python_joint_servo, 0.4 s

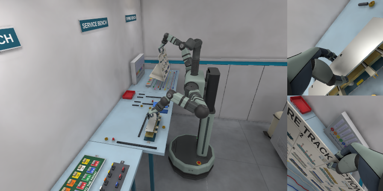R joints 164 21 -15 52 57 -82 -82, 419 -481 385, -25 0 -97, 97 0 -25, 0, tips 13 31 104, 18 41 105, 3 42 105, -11 41 102. L joints 87 107 115 132 72 0 -61, 352 414 92, 0 -3 -100, -100 -1 0, 52, tips 12 -6 105, 20 -71 105, 6 -71 105, -8 -36 47. Torso joints 671. Base. Camera 126 1380 842, 25 -84 -48, -96 -26 -6
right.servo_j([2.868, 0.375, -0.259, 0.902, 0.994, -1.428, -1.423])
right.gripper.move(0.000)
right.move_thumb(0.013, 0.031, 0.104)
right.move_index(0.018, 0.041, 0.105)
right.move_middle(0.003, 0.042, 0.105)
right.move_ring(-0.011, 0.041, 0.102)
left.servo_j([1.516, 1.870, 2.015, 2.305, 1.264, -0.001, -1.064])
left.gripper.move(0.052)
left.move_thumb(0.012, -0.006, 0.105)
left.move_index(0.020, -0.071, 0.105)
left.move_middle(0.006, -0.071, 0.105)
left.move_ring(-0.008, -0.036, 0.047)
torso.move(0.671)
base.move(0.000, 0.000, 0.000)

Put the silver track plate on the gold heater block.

right.servo_j([2.869, 0.374, -0.261, 0.902, 0.993, -1.429, -1.424])
right.move_thumb(0.015, 0.055, 0.094)
right.move_index(0.015, 0.023, 0.095)
right.move_middle(0.004, 0.039, 0.104)
right.move_ring(-0.010, 0.037, 0.100)
left.servo_j([1.513, 1.876, 2.003, 2.308, 1.250, 0.007, -1.067])
left.gripper.move(0.038)
left.move_thumb(0.014, -0.034, 0.100)
left.move_index(0.019, -0.057, 0.104)
left.move_middle(0.005, -0.057, 0.102)
left.move_ring(-0.008, -0.035, 0.047)
